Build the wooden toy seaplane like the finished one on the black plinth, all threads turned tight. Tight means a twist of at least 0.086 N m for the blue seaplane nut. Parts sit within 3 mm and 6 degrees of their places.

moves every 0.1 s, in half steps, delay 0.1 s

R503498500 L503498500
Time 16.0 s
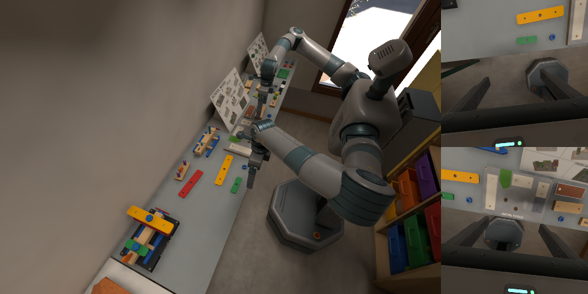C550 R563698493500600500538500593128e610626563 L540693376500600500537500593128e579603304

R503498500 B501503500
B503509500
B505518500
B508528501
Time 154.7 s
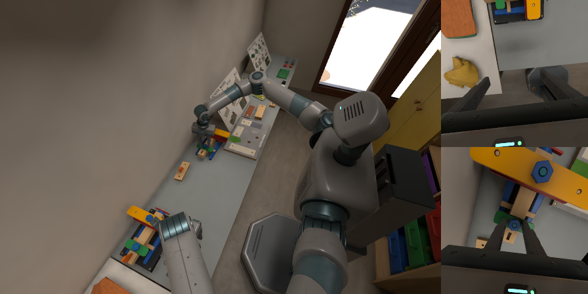C550 R479746462500600500600500501041e554654494 L478693294500600500536500593128e518603222

R502498499500350500500e496502498
R502496499500350500500
R503496500500350500500
R503498500500352500500
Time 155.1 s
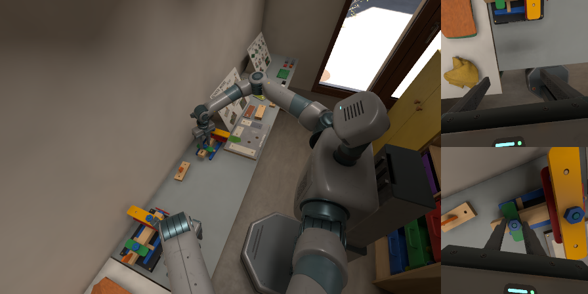C550 R479746462500600500565500576041e555654494 L478693294500600500536500593128e518603222

R503498500500388500500
R501498502500434500500
hold
hold
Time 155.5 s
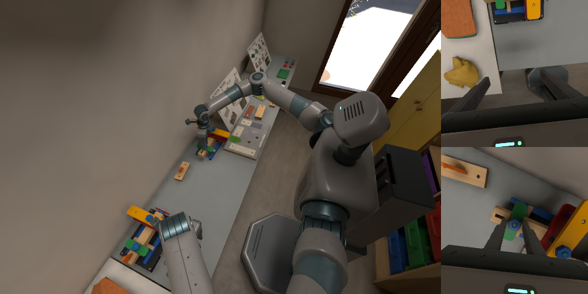C550 R479745462500600500512500599041e555655494 L478693294500600500536500593128e518603222

hold
hold
R503500500500500500460
hold
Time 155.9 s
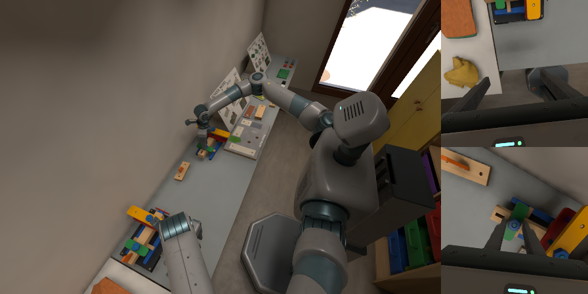C550 R479745462500600500510500599039e555655494 L478693294500600500536500593128e518603222

hold
hold
R503500500500518500500
R503500500500560500500e495496497
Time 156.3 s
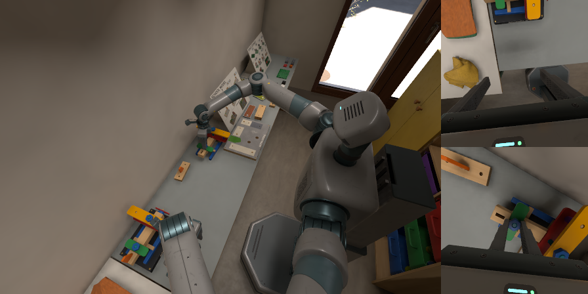C550 R479745462500600500512500599029e555655494 L478693294500600500536500593128e518603222

R503500500500604500500
R503500500500632500500
R503502500500644500500
R503502500500648500500e492500496
